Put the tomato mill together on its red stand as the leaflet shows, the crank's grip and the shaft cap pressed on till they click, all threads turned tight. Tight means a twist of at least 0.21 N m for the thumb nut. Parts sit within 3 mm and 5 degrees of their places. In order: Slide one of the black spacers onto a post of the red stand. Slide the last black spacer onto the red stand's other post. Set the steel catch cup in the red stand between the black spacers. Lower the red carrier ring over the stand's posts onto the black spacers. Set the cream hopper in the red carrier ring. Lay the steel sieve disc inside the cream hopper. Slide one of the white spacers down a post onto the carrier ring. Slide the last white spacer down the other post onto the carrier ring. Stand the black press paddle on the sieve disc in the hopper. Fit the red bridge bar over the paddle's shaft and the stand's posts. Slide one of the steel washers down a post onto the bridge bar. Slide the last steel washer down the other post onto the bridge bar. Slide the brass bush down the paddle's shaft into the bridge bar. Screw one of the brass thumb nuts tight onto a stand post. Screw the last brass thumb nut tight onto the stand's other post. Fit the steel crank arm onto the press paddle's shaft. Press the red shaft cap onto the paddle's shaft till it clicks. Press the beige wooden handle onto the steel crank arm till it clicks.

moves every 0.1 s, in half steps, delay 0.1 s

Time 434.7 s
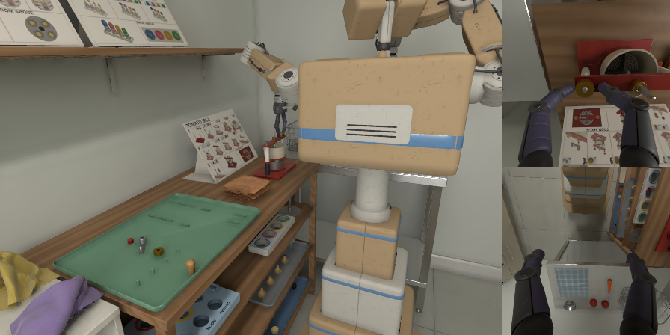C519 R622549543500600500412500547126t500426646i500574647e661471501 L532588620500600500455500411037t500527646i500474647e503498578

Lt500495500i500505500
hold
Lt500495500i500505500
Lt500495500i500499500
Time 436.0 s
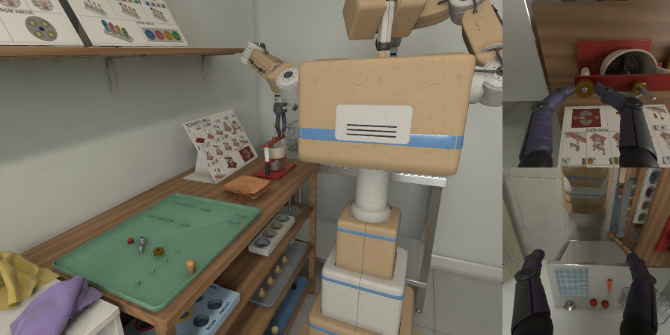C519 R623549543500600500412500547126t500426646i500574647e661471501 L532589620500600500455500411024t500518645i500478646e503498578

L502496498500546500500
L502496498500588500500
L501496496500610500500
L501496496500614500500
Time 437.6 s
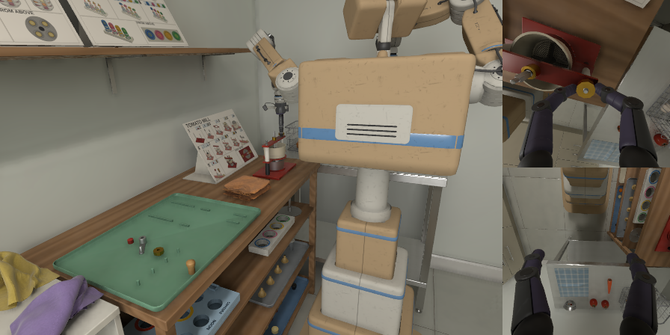C519 R623549543500600500412500547126t500426646i500574647e661471501 L533589621501600500524500597024t500520646i500479646e510488576

L497498494500614502500e505506505
L497498494498606500500
L497498494498566500500
L497496494500526500500t500490497i500510497
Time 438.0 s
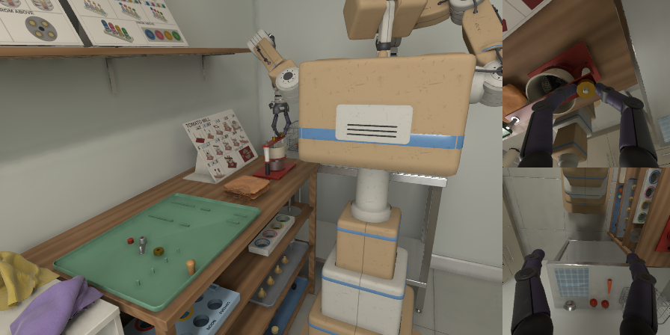C519 R623549543500600500412500547126t500426646i500574647e661471501 L533589620500600499585500553024t500520646i500480646e510488576

hold
L497498494
Lt500486495i500513496
Lt500478490i500525489
L497498494500506502500t500471486i500534483e501508506
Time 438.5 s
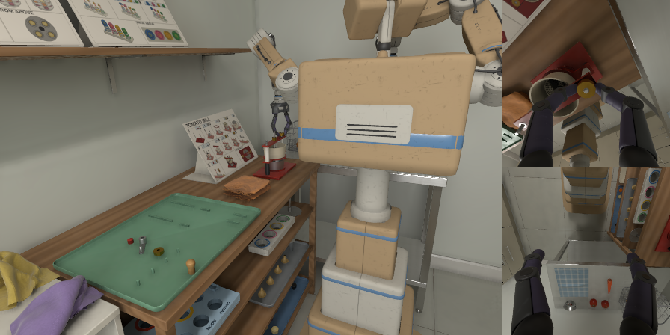C519 R623549543500600500412500547126t500426646i500574647e661471501 L533589620501600500587499549024t500520646i500480646e510488576

L497498494500536502500i500534482e499512506
L497498494498566502500t500472486
L497496494498582500500t500473487e505504505
L497496494500588500500
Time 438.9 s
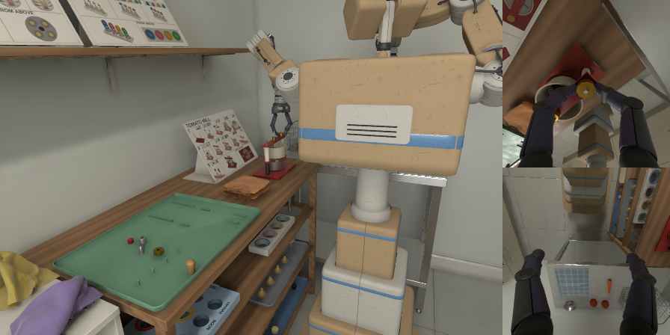C519 R623549543500600500412500547126t500426646i500574647e661471501 L533589620500600500596500526022t500519646i500481646e510489576

L497498494500590500500e501506504
L497498494500582502500
L497498494500554502500
hold
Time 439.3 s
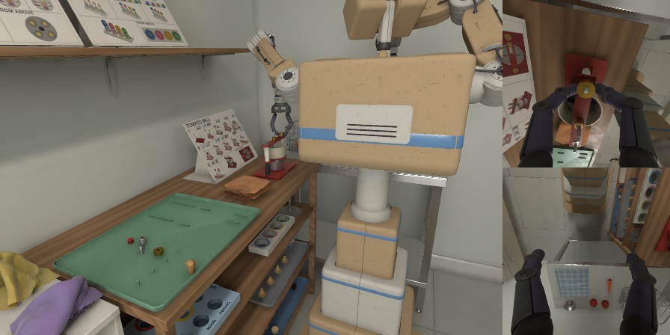C519 R622549543500600500412500547126t500426646i500574647e661471501 L533589620500600500594500465022t500519646i500481646e510488576

hold
L497496496500502500500
hold
hold
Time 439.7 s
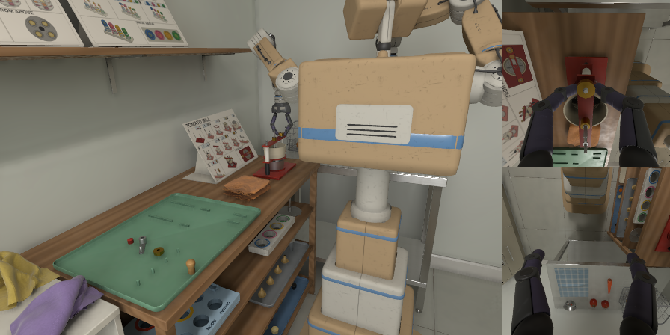C519 R623549543500600500412500547126t500426646i500574647e661471501 L533589620500600500590500457022t500519646i500480646e511488576

Lt500479491i500526488
Lt500493498i500510497
Lt500501500i500499500
Lt500503500i500497500
L497498496t500504500i500495500
Lt500506499i500493500
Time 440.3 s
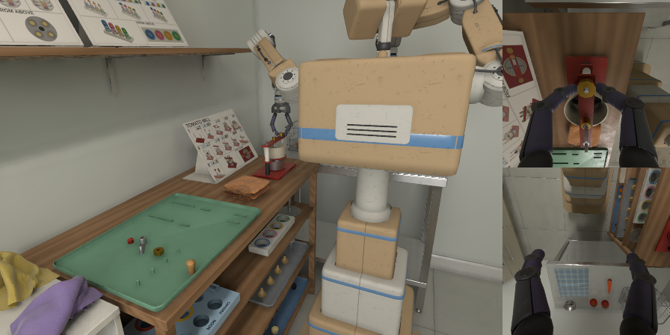C519 R622549543500600500412500547126t500426646i500574647e661471501 L532589620500600500590500457027t500523646i500479646e511488576

Li500496500
Lt500503500
Lt500500501
L501496496t500499500
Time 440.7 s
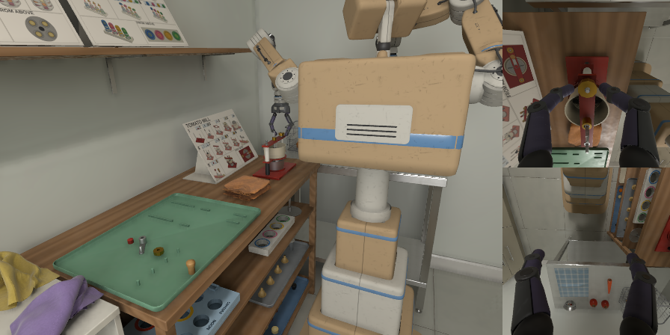C519 R623549543500600500412500547126t500426646i500574647e661471501 L532589620500600500590500457038t500528646i500473646e511488576

Lt500499500
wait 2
L501496496500476500500
L501496496500456500500e495514507
L500498498500466500500
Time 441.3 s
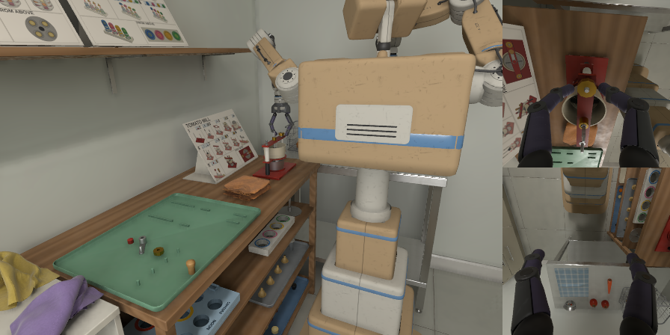C519 R623549543500600500412500547126t500426646i500574647e661471501 L532589620500600500594500467037t500527646i500473646e510488576

L500498498
hold
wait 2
Lt500495500i500504500
hold
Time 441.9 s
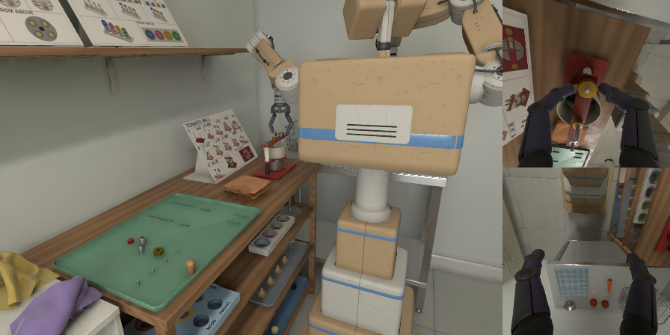C519 R623549543500600500412500547126t500426646i500574647e661471501 L532589620500600500597500477037t500527646i500473646e509490576

Lt500495500i500504500
Lt500499500i500504500
Li500504501
Li500504501
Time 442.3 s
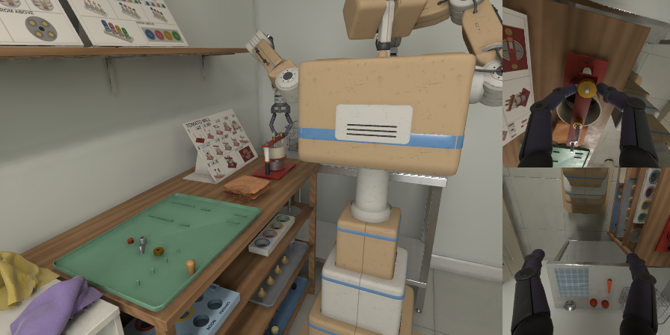C519 R623549543500600500412500547126t500426646i500574647e661471501 L532589620500600500597500477029t500523646i500478646e509490576

Li500505500
Li500506500
Lt500493498i500509497
Lt500483494i500522490
Lt500474488i500534480
Lt500472487i500537478
hold
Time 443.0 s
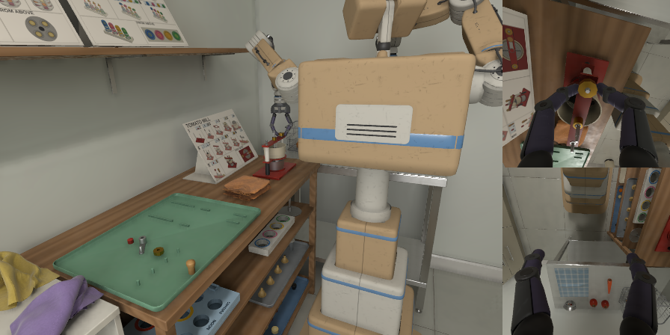C519 R622549543500600500412500547126t500426646i500574647e661471501 L532589620500600500597500477022t500522646i500483646e509490577

hold
L501494496500504500500
L501494496500528500500
L501494496500550500500
L501494496500540500500
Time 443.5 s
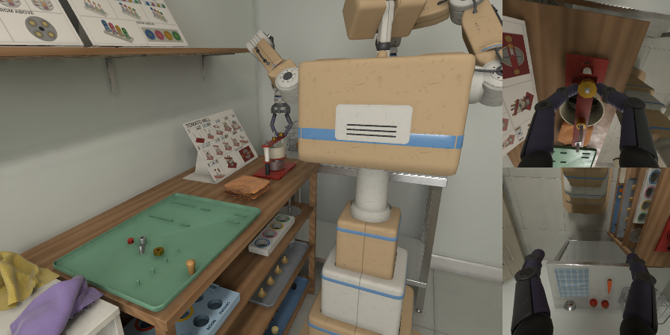C519 R622549543500600500412500547126t500426646i500574647e661471501 L532589620500600499593500464022t500521645i500483646e510489576

L501494496500518500500
hold
hold
hold
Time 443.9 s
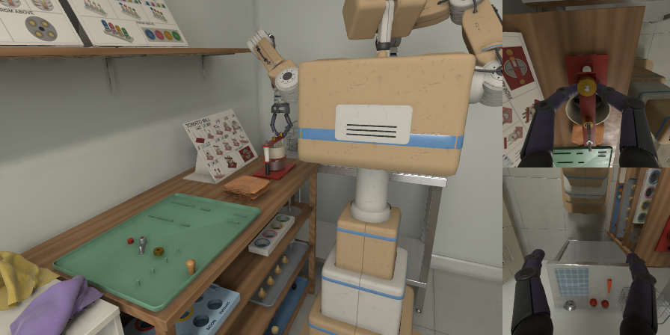C519 R622549543500600500412500547126t500426646i500574647e661471501 L532589619500600499588500453021t500520645i500483646e511488576

hold
L504494501502500500500
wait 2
Lt500479491i500531484
Lt500492497i500513495
Lt500501500i500499500
Lt500503500i500497500
Lt500504500i500496500
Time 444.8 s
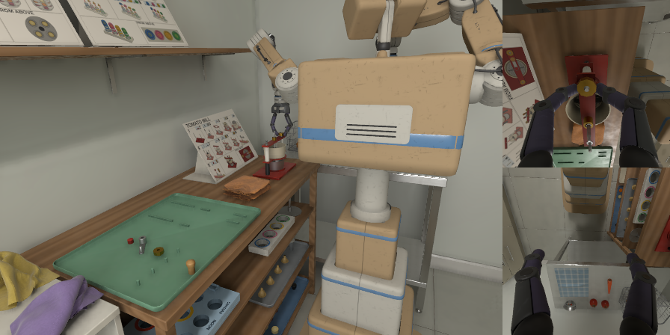C519 R623549543500600500412500547126t500426646i500574647e661471501 L532589620499600499588500452025t500522645i500481647e511488576

Lt500507500i500492499
Li500492499
Lt500502501i500495500
Li500499500
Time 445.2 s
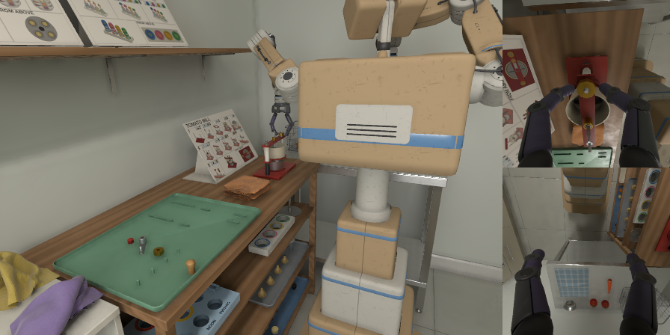C519 R623549543500600500412500547126t500426646i500574647e661471501 L532589620500600500588500452039t500529645i500473646e511488576

hold
Lt500499500
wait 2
L499476496t500502500i500498501
L493456495
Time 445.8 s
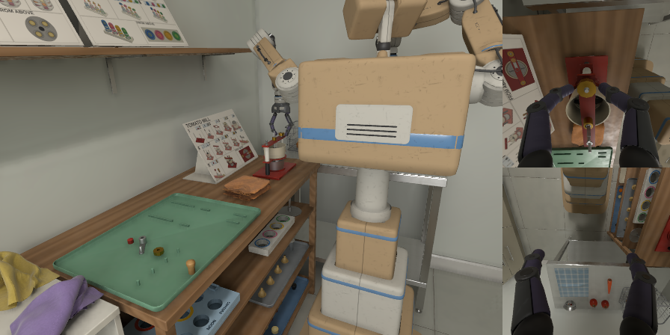C519 R623549543500600500412500547126t500426646i500574647e661471501 L532589620500600500588500452038t500528646i500473646e511488576

L465452493500496500500i500499500
L433464488498488500500
L408486478496476501500
L400506467496464503500
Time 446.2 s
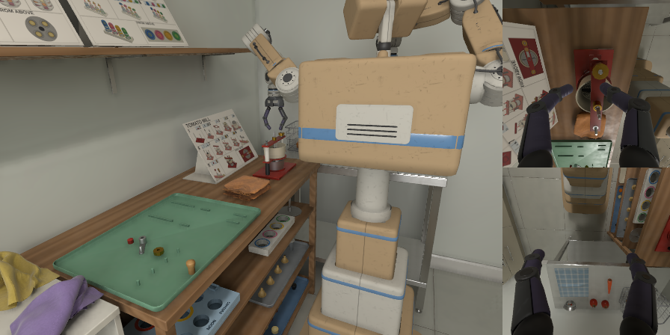C519 R623549543500600500412500547126t500426646i500574647e661471501 L523581619500600499591500458041t500529646i500471647e506484572

L398518455496452503500e431528474
L404524444494444503500e428534468
L411526435492442503500e430538464
L414526428492440503500e433536456
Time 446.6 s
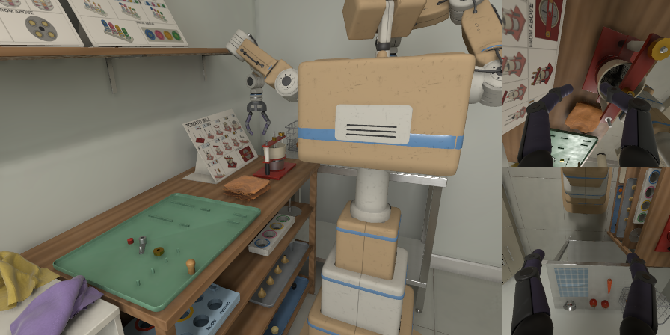C519 R622549543500600500412500547126t500426646i500574647e661471501 L501585609500600495600499492042t500530646i500471646e491489565

L421526423494442501500e435532445
L426528416494442501500e442526440
L431526409494442501500e454514436
L437524406494442499500
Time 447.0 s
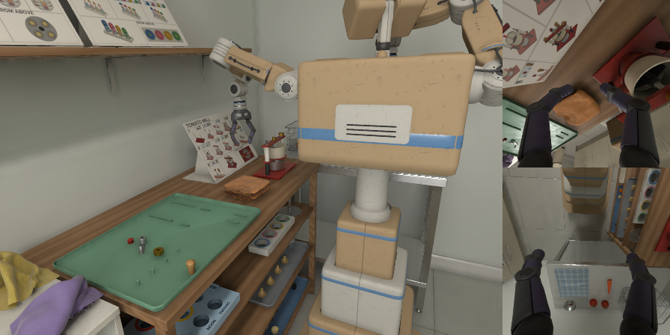C519 R622549543500600500412500547126t500426646i500574647e661471501 L485592594504600492594499535042t500530646i500471646e476496552

L442522402494442499500
L446522397493442497500
L451522392493442497500
L457520393495444497500
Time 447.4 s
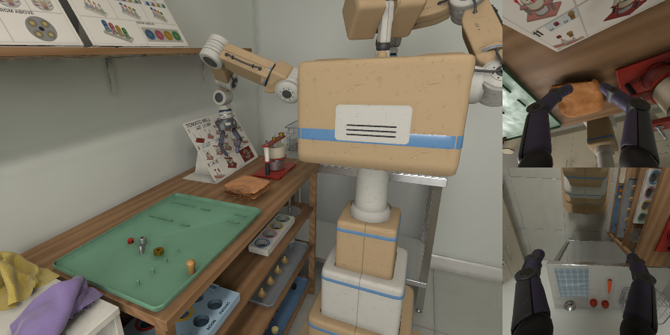C519 R623549543500600500412500547126t500426646i500574647e661471501 L473597574510599491571499570042t500530646i500471646e470494537

L461518389495444497500
L465516388497448494500
L473516389497458494500
L480516394497468496500
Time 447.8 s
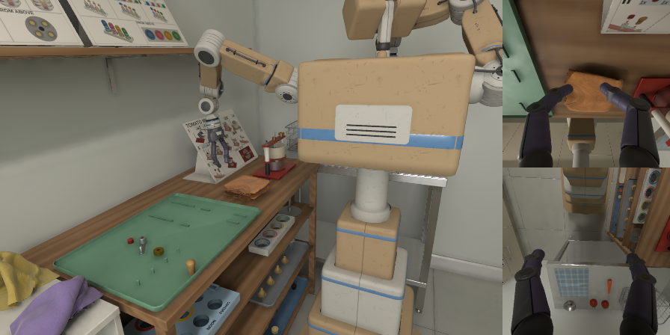C519 R622549543500600500412500547126t500426646i500574647e661471501 L465602551517598493539499592042t500530646i500471646e468492521

L487516417498478498500
L492514445498486500500e497510466
L496508472
L498500490500498500500
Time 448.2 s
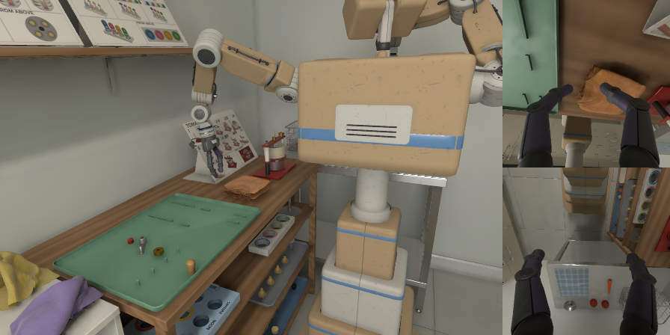C519 R623549543500600500412500547126t500426646i500574647e661471501 L462605536519598495525500597042t500530646i500471646e468492509

L501498496
hold
L502496498
B494497500
B483492500
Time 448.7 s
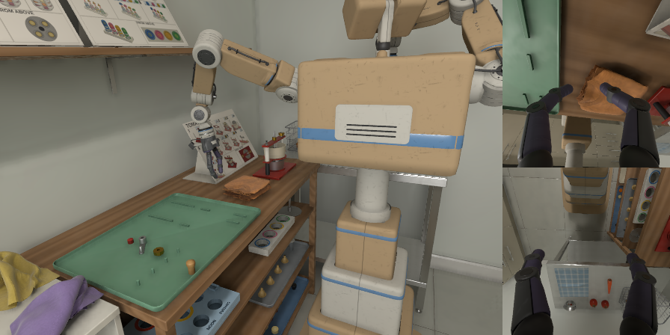C519 R623549543500600500412500547126t500426646i500574647e661471501 L462605536519598495525500597042t500530646i500471646e468492508

B471487500
B461483500
B452479500
B445475500
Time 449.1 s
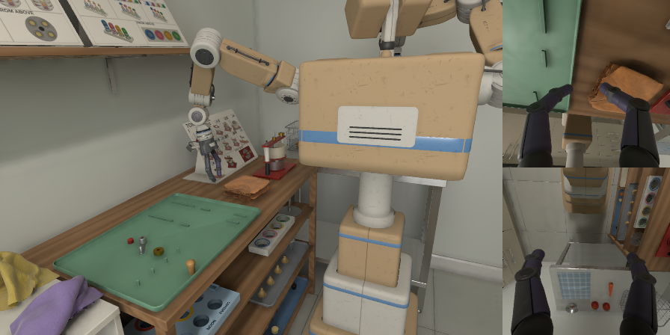C519 R622549531500600500412500547126t500426646i500574647e661471489 L461605524519598495525500597042t500530646i500471646e468492496

B442474500
B441474500
B443474500
B447476501
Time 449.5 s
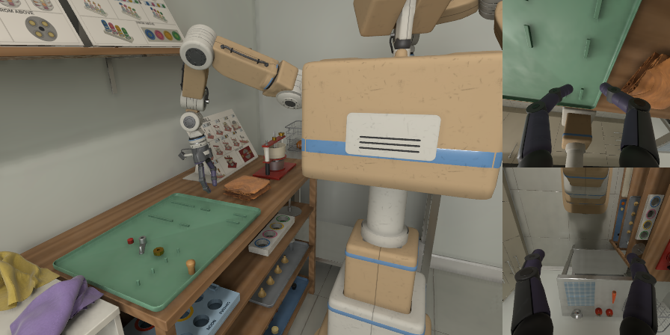C519 R620549505500600500412500547126t500426646i500574647e659471464 L459605498519598495525500597042t500530646i500471646e466492470

B454480501
B463484500
B475488500
B487494500
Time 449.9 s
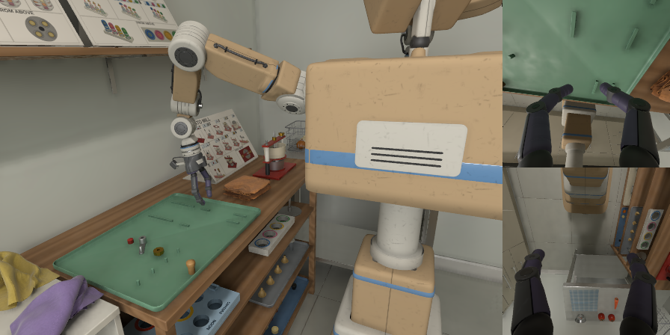C519 R618549483500600500412500547126t500426646i500574647e657471443 L458605476519598495524500597042t500530646i500471646e464492449

hold
hold
hold
hold
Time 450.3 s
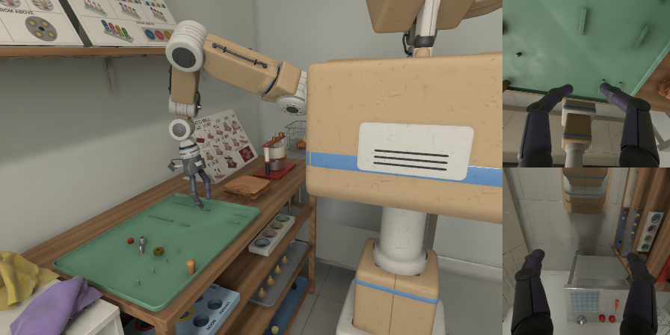C519 R618549481500600500412500547126t500426646i500574647e656471439 L457606473519598495525500597042t500530646i500471646e464493446

hold
hold
hold
L500496498
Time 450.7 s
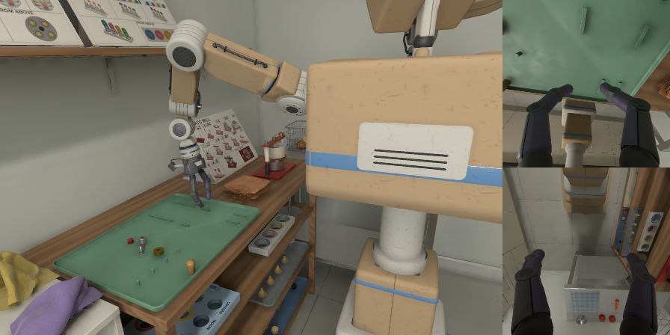C519 R618549480500600500412500547126t500426646i500574647e657471439 L458605473519598495524500597042t500530646i500471646e464492445

L499492496
L494486489
L487482480500496500500
L474486465500488498500
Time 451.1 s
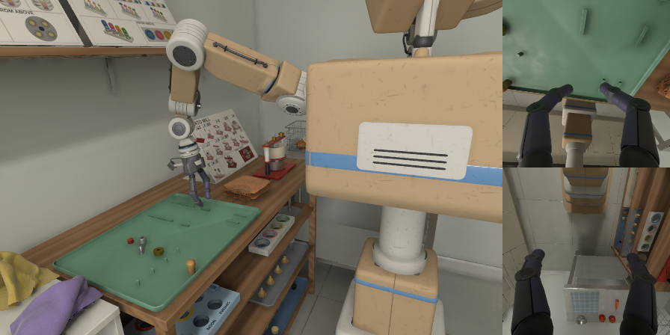C519 R618549481500600500412500547126t500426646i500574647e657471439 L457604473519598495525500597042t500530646i500471646e464491445

L464492453500478498500
L452500439499466496500
L445506430499456496500
L440512424501450496500
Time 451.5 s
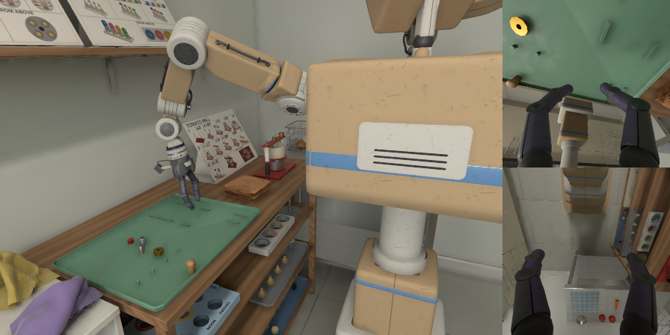C519 R618549481500600500412500547126t500426646i500574647e657471439 L450603464521598498509500600042t500530646i500471646e465492440

L437520421501446496500
L440524422501446496500
L447528431501452496500
L457528442500462498500
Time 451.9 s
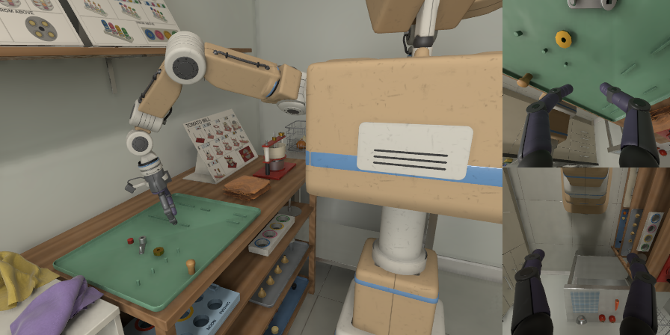C519 R618549481500600500412500547126t500426646i500574647e657471439 L436607448525597508472500596042t500530646i500471646e464500432

L465526455500474500500
L475522467500484500500
L485518480500490500500
L495512491
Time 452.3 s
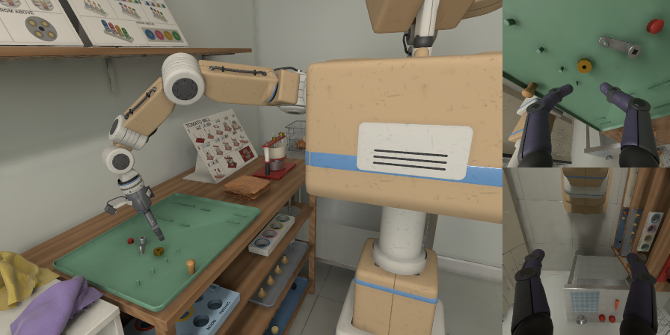C519 R618549480500600500412500547126t500426646i500574647e657471439 L428613438525596514452500588042t500530646i500471646e461511430

L499506496
hold
hold
hold
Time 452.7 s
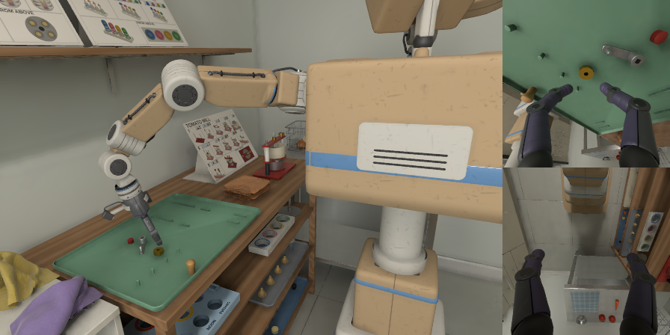C519 R618549481500600500412500547126t500426646i500574647e657471439 L427615437524596514450500587042t500530646i500471646e461514430

hold
L502498498500498500500
L504498499
hold
hold
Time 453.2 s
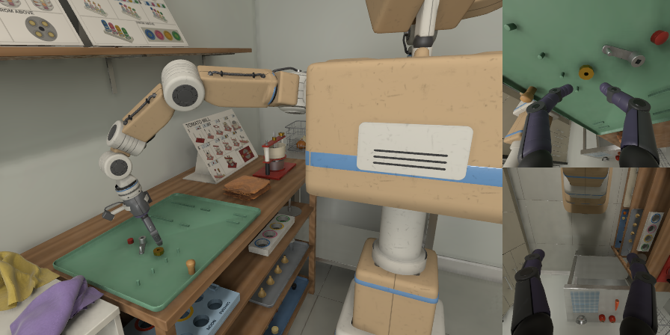C519 R618549481500600500412500547126t500426646i500574647e657471439 L427616437524596514449500586042t500530646i500471646e461514430

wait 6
L500512498
L500526498
L500538500
L500540500498502502500
